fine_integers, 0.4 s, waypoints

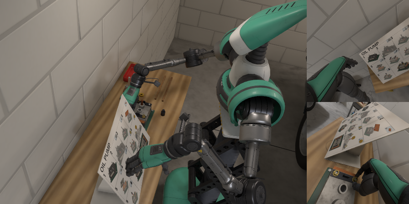R 491 -48 84, -1 -1 -100, 39 92 -1, 6, tips 15 31 124, 16 60 125, 7 43 73, -10 40 65, -22 39 58. L 373 465 342, 0 0 -100, -100 0 0, 96, tips 15 12 123, 21 -106 124, 4 -106 125, -13 -107 122, -28 -104 102. Base. Camera 390 1023 1132, 0 -74 -67, -99 -9 11
49109,-4799,8371,-6287,-30726,107,575,1471,3102,12379,1596,6020,12479,675,4335,7290,-993,4024,6451,-2173,3897,5811,37258,46466,34248,-22198,22213,-11,9600,1502,1198,12309,2112,-10564,12424,399,-10618,12530,-1256,-10691,12154,-2815,-10437,10222,0,0,0

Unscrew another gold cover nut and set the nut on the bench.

49128,-4998,8371,-18892,-25125,23,702,1540,3152,12465,1496,6172,12479,671,4328,7275,-993,4024,6550,-2162,3897,5863,37213,46594,34235,-22213,22223,6,9600,1501,1197,12309,2112,-10564,12424,399,-10618,12530,-1257,-10692,12154,-2815,-10437,10223,4,25,0
